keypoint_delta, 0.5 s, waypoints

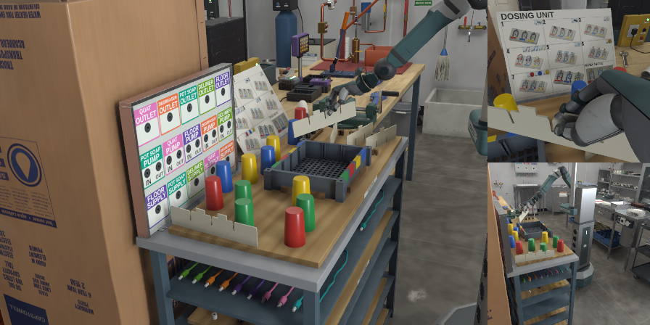R 276 504 1709, -58 76 -30, -46 0 89, 0, tips 15 40 124, 24 53 126, 6 53 125. Base. Camera 689, -2 37 93, 100 5 0

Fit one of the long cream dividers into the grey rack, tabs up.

R500499499499501502499501502t502512496i498493497m500494496 B632518657
